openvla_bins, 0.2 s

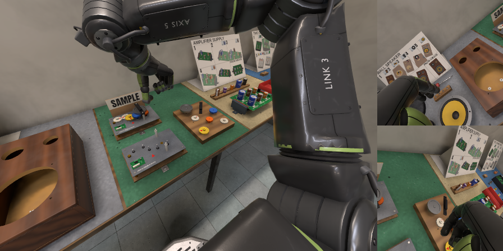R -100 -85 424, -1 74 67, 40 -61 68, 15, tips 17 24 105, 18 65 106, 6 43 73, -10 40 65, -21 39 59. L -414 112 -5, 0 74 67, 55 56 -62, 96, tips 15 12 123, 21 -106 124, 4 -106 125, -13 -107 122, -28 -104 102. Base. Head -33 42. Camera 433, 0 -74 -67

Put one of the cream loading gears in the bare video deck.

150 127 154 128 159 155 35 128 130 128 128 129 129 128 129 129 128 128 129 128 128 129 128 128 128 128 128 128 255 128 128 128 128 128 128 128 128 128 128 128 128 128 128 128 128 128 128 128 128
